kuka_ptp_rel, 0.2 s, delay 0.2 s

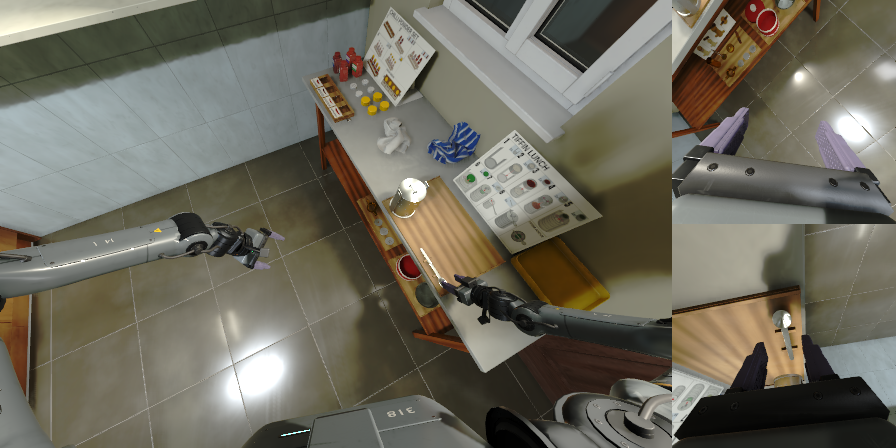R joints 29 79 -107 98 17 -10 73, 263 -461 80, 47 14 -87, -29 96 0, 48. L joints 94 42 -136 104 -26 5 -161, 442 170 228, 4 -40 -91, -77 57 -28, 94. Torso joints 645. Base. Camera 216 -9 953, 37 -6 -93, -15 -99 0

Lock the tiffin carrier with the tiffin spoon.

R: PTP_REL {A1 0.21, A2 -0.06, A3 -0.40, A4 -0.11, A5 0.17, A6 0.05, A7 0.08}
L: PTP_REL {A1 0.04, A2 0.05, A3 -0.02, A4 0.08, A5 -0.02, A6 -0.02, A7 0.01}
